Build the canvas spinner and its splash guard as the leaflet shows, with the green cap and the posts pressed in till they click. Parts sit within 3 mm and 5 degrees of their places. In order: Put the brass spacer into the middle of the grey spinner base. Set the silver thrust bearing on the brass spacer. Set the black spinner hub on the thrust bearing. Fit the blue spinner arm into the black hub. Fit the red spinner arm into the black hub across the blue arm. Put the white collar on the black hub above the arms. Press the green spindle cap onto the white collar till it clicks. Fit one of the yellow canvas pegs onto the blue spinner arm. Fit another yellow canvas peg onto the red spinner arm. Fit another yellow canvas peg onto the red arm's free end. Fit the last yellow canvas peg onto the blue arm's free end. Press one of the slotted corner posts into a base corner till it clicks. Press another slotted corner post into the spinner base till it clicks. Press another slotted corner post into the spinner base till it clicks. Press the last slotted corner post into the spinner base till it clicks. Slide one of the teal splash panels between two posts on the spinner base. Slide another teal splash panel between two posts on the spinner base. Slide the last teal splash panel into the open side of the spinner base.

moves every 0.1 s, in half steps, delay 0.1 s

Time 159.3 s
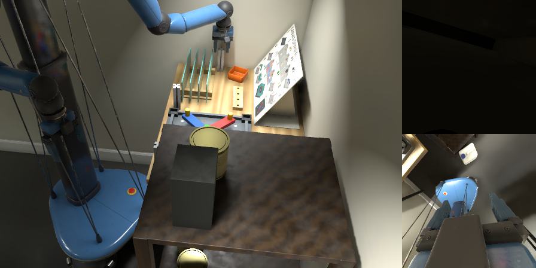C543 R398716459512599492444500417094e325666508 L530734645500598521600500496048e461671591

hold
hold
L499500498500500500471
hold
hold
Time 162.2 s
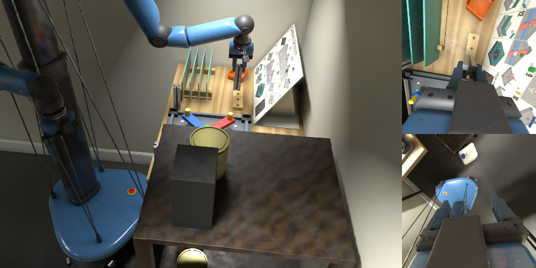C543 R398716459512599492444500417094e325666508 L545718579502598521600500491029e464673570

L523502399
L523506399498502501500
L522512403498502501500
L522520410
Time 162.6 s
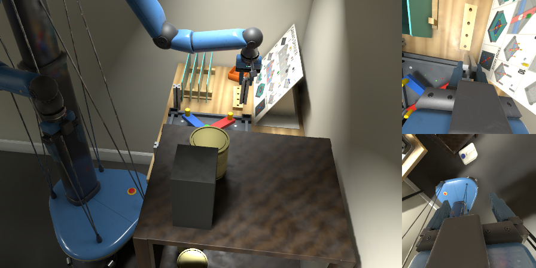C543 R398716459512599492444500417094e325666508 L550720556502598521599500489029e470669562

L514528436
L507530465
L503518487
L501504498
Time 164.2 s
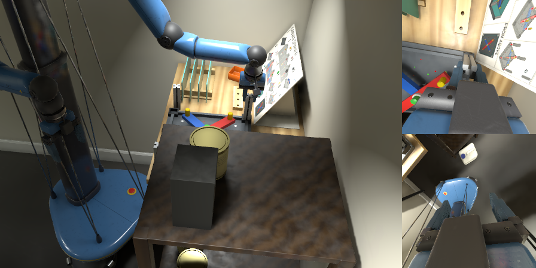C543 R398716459512599492444500417094e325666508 L553729544503598521599500487029e475665555

hold
L500504500
L500508500
L500510500
L500510500
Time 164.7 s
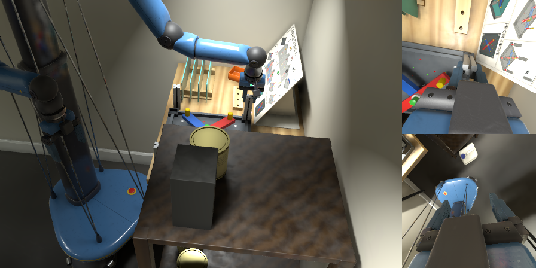C543 R398716459512599492444500417094e325666508 L553730544503598521599500487029e475665555

L500510500
L500510500
L500514500
L501520502
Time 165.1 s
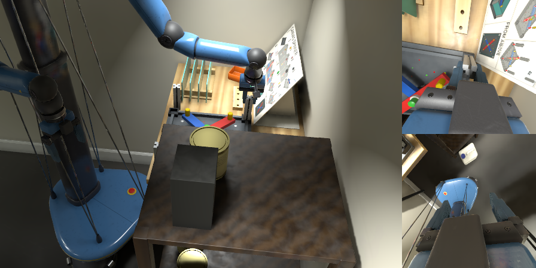C543 R397716459512599492444500417094e325666508 L553731544503598521599500487029e476665555

L501524502
L501530502
L501534502
L501538502
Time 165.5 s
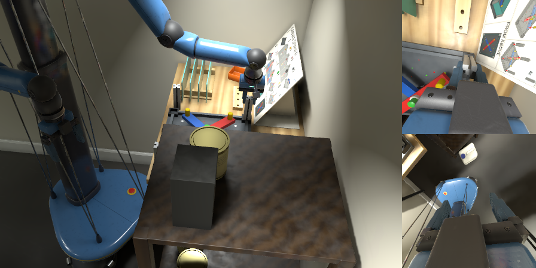C543 R397716459512599492444500417094e325666508 L553731544503598521599500487029e476664555

L501542502500500500500
L508506500
L508506500501500502500
hold
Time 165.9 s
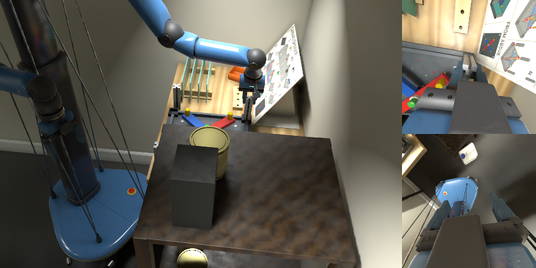C543 R397716459512599492444500417094e324667508 L553731544503598521599500487029e476664555

R502500499
hold
hold
L504504499
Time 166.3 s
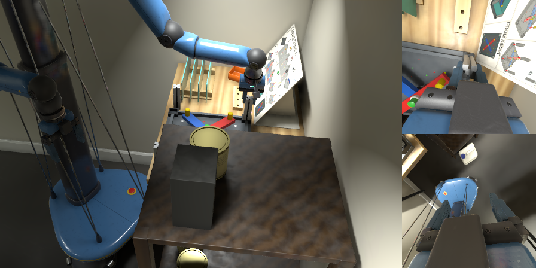C543 R397716459512599492444500417094e325667508 L553731544503598521599500487029e476664555

hold
hold
hold
L506504500500500500516
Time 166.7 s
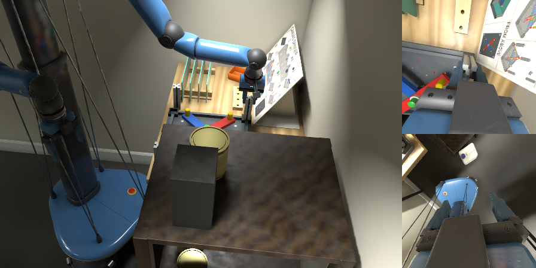C543 R397716459512599492444500417094e325667508 L553731544503598522599500487029e476665555

hold
hold
hold
L500500500
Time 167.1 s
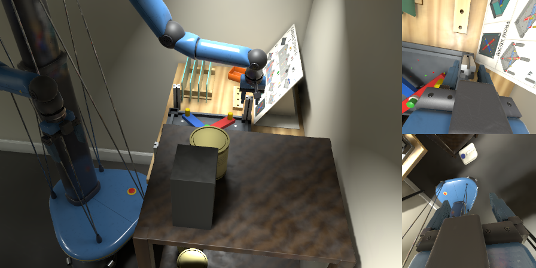C543 R398716459512599492444500417094e325667508 L554732544502598522599500487045e476664555

L498484501
L500462500
L490454503
L473460509500500500503
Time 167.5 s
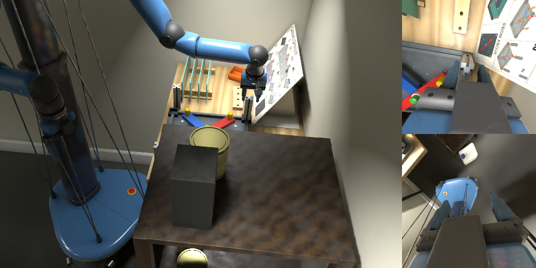C543 R398716459512599492444500417094e325667508 L554727544503598521599500487045e476664555

L449474517502498501500
L424486526506494500500
L407494530508494500500
L401496532508494500500
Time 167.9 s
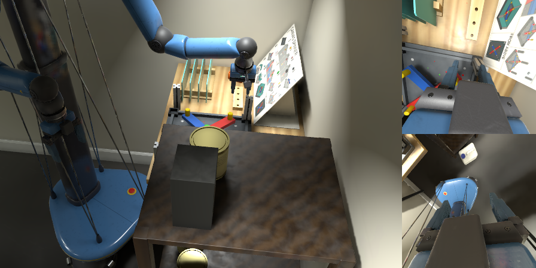C543 R398716459512599492444500417094e325667508 L541722549502597524599500490048e466671558

L401500532506492500500
L401502534508492500500
L401504534508494500500
L401506532509494502500
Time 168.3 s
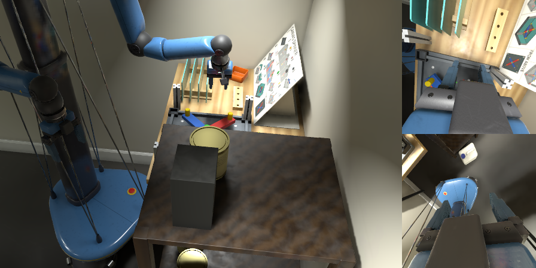C543 R397716459512599492444500417094e325667508 L519721556502596529600500494048e446678563

L401508532509492502500
L401508534506492500500
L401508534506494500500
L403510531509494502500
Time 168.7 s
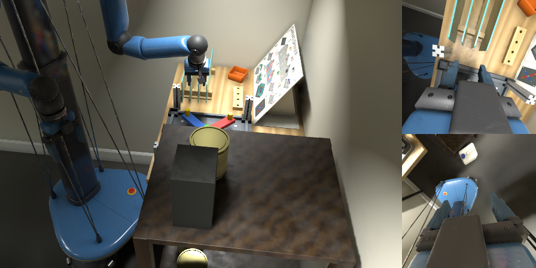C543 R398716459512599492444500417094e325667508 L497723563500594534600500500048e426681570

L416516526
L437520520502496501500
L462516512
L485508504
